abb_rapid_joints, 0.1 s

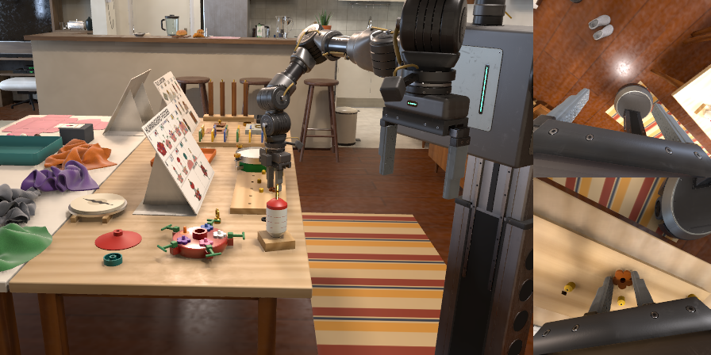R joints 73 99 -117 111 -47 -11 91, 211 -592 36, 0 0 -100, -8 100 0, 32. L joints 125 33 -112 96 -85 28 149, 544 295 369, 0 0 -100, 0 -100 0, 110. Torso joints 790. Base. Camera 1104 793 597, -50 -81 -31, -85 52 2
T_ROB_R: MoveAbsJ [73.4,99.2,-117.2,110.5,-47.2,-11.0,91.3], vmax, fine, tool0;
T_ROB_R: g_MoveTo 32.4;
T_ROB_L: MoveAbsJ [124.7,32.5,-112.5,96.3,-84.9,27.6,149.2], vmax, fine, tool0;
T_ROB_L: g_MoveTo 110.0;
Set_torso [789.8];
Set_base [0.0,0.0,0.0];

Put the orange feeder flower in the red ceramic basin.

T_ROB_R: MoveAbsJ [73.6,99.7,-116.4,110.9,-48.2,-10.9,91.4], vmax, fine, tool0;
T_ROB_R: g_MoveTo 0.3;
Set_base [-0.1,0.0,0.0];
